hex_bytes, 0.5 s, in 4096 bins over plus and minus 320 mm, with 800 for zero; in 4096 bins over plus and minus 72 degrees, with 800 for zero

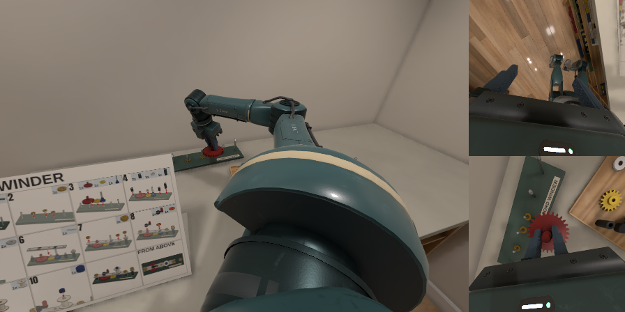R -89 381 637, 17 95 24, 81 0 -58, 21. L -374 153 -242, 0 100 0, 41 0 91, 110. Base. Head -66 34. Camera 492, 0 56 83, 100 0 0

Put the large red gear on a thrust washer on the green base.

6E455E80A8617FB6CAE8B800800800800800800000800800800800800
